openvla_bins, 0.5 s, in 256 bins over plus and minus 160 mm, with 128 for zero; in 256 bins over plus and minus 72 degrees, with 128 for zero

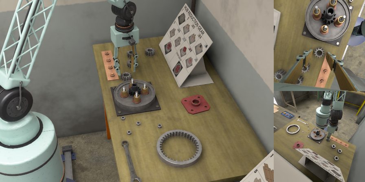R -56 -115 1784, 1 76 65, -93 24 -27, 65. Camera 1938, -1 -76 -65

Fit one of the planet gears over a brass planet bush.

129 145 143 128 128 128 95
